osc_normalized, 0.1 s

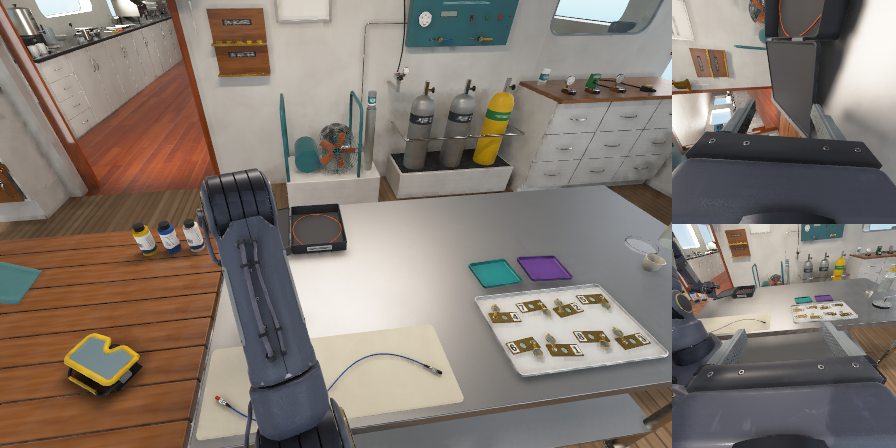R 299 -227 284, 48 86 -19, 88 -48 2, 110. L 221 784 82, 42 81 -42, -19 -38 -91, 81. Base. Head 56 38. Camera 19 72 699, 44 65 -62, 83 -56 0

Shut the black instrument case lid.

[0.000, 0.000, 0.000, 0.000, 0.000, 0.000, -1.00, 0.013, 0.024, -0.058, 0.000, 0.000, 0.000, -0.46, 0.000, 0.000, 0.000, 0.000, 0.000]
